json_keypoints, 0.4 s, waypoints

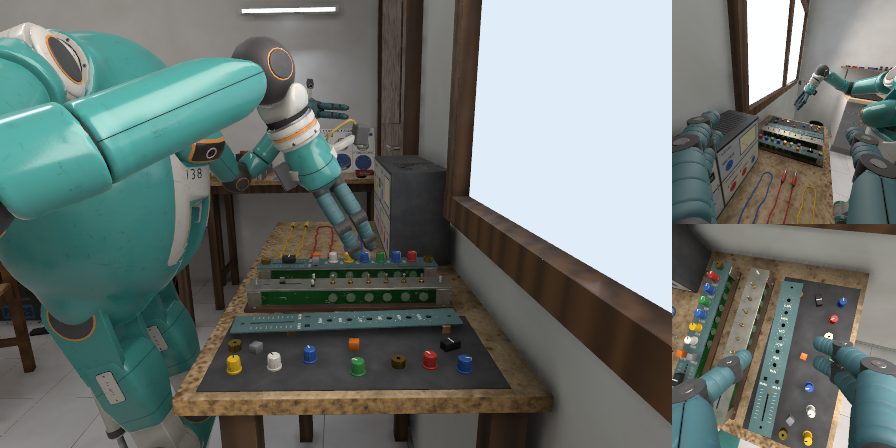R 438 -275 163, 41 24 -88, 31 -94 -12, 64, tips 0 -43 146, 12 38 147, -12 38 147. L 368 293 339, 29 -96 -7, -96 -29 4, 126, tips 0 75 145, 12 -74 147, -12 -74 147. Base. Camera 425 -809 314, -1 97 -25, 100 1 -2
{"right": {"points": [388.0, -303.9, 267.9, 424.6, -235.0, 167.6, 450.7, -314.4, 157.8], "thumb": [0.0, -43.0, 145.5], "index": [11.5, 38.1, 146.6], "middle": [-11.5, 38.4, 146.6]}, "left": {"points": [334.0, 407.5, 347.5, 298.5, 271.7, 342.1, 438.2, 314.0, 335.6], "thumb": [0.0, 75.2, 145.4], "index": [11.5, -74.1, 146.5], "middle": [-11.5, -74.1, 146.5]}, "base": [0.0, 0.0, 0.000]}

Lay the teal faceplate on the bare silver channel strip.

{"right": {"points": [424.3, -253.3, 215.6, 435.0, -213.0, 98.3, 442.1, -279.1, 95.1], "thumb": [0.0, -34.4, 145.0], "index": [11.5, 33.2, 146.1], "middle": [-11.5, 33.5, 146.1]}, "left": {"points": [333.9, 407.6, 347.9, 298.4, 271.8, 342.6, 438.1, 314.1, 336.2]}}
